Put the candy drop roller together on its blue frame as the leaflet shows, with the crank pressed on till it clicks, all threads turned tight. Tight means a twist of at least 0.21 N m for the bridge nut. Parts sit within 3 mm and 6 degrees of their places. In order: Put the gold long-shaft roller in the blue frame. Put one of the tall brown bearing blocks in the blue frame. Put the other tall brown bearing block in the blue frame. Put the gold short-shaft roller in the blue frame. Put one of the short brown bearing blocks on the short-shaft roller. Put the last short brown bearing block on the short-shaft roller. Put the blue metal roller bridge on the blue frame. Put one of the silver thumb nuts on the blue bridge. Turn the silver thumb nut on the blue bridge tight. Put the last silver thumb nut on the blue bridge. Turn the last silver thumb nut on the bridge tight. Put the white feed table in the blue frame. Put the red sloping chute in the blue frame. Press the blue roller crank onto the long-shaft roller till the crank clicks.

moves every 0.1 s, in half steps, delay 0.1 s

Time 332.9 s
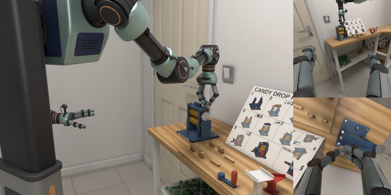C513 R570571541501600500435501576010t500485645i512512646m488513646e523525478 L419598561600502491491519402126t500575645i512426647m488426647e346545507

R500506496500614500500
R500506496500616500500i500504501
R498506496500614500500m500503501
R498506496500614500500
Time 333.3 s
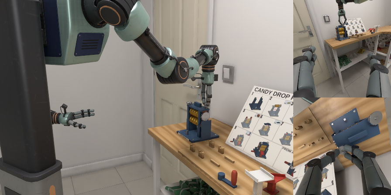C513 R570571541500600500512500599010t500485645i512512646m488513646e522525478 L419598561600502491491519402126t500575645i512426647m488426647e346545507

R500506496500614500500
R500506496500616500500i500503502m500502502
R500506496500614500500
R500506496500614500500i500503502
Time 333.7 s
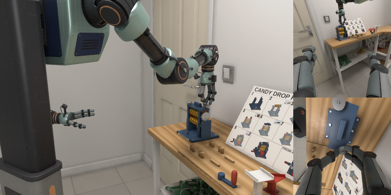C513 R569571541501600500575499566011t500485645i512513646m488513646e522526478 L419598561600502491491519402126t500575645i512426647m488426647e346545507

R500506496500612500500
R500508496500612502500m500503501
R500508496500614502500i500503501
R500508496500612502500
